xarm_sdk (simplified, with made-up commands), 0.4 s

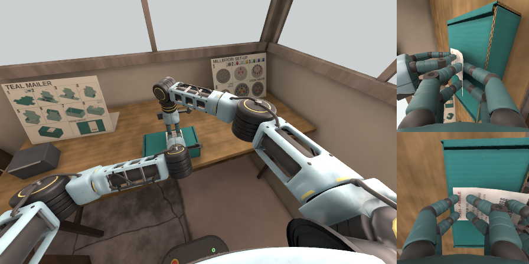R 582 -22 901, 3 0 -100, -100 1 -3, 11, tips 19 -14 131, 19 14 131, -19 13 131, -19 -14 131. L 501 -21 913, 81 -1 -59, -59 1 -81, 0, tips 18 5 130, 19 -7 130, -19 -7 130, -19 5 130. Base. Camera 130 -21 1355, 67 -18 -72, -26 -97 0
right.set_servo_cartesian([581.8, -21.7, 900.6, -178.2, 0.1, -90.7])
right.set_gripper_position(83)
right.move_thumb(18.6, -13.6, 131.2)
right.move_index(18.6, 13.5, 130.6)
right.move_middle(-18.6, 13.4, 130.6)
right.move_ring(-18.6, -14.1, 131.2)
left.set_servo_cartesian([501.1, -21.1, 912.5, -125.9, 0.0, -90.8])
left.set_gripper_position(0)
left.move_thumb(18.3, 4.8, 130.4)
left.move_index(18.6, -6.9, 130.4)
left.move_middle(-18.6, -6.8, 130.2)
left.move_ring(-18.6, 4.8, 130.2)
base.move(0.0, 0.0, 0.0)

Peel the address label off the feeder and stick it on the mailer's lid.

right.set_servo_cartesian([581.9, -22.1, 891.7, -178.0, 0.1, -90.7])
right.set_gripper_position(93)
right.move_thumb(18.6, -13.7, 131.0)
right.move_index(18.6, 14.6, 131.6)
right.move_middle(-18.6, 14.0, 131.7)
right.move_ring(-18.6, -13.8, 130.6)
left.set_servo_cartesian([500.9, -21.6, 912.4, -126.0, -0.1, -90.8])
left.set_gripper_position(3)
left.move_thumb(18.4, -1.7, 127.2)
left.move_index(18.6, 7.9, 122.5)
left.move_middle(-18.6, 7.9, 122.4)
left.move_ring(-18.6, -5.5, 125.0)
